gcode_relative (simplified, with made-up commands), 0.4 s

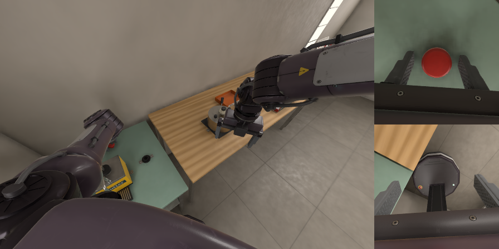R 442 -41 378, 0 0 -100, 0 -100 0, 110. L 389 684 19, 0 22 -98, 100 -3 0, 66. Base. Camera 130 30 766, 62 23 -75, 34 -94 0

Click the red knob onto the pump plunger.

T2 G91 G1 X-0.1 Y0.0 Z0.2 A-0.1 B0.1 C0.0 S26.0
